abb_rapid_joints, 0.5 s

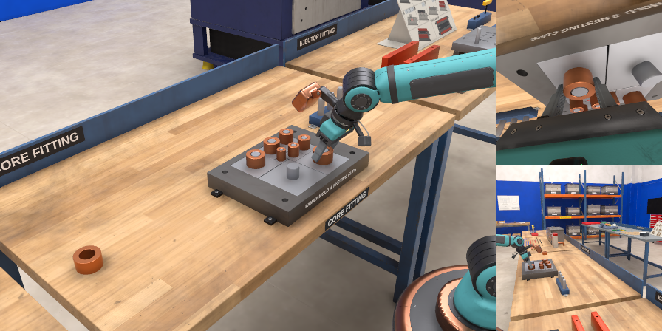R joints -30 -18 122 -15 55 37, 506 199 929, 43 -1 -91, 1 100 0, 51. Camera -150 1231 1619, 57 -64 -51, -75 -66 -2
MoveAbsJ [-29.7,-18.0,121.8,-15.3,55.1,37.0], vmax, fine, tool0;
g_MoveTo 50.6;

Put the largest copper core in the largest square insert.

MoveAbsJ [-29.9,-18.4,119.8,-15.0,57.1,36.6], vmax, fine, tool0;
g_MoveTo 64.6;
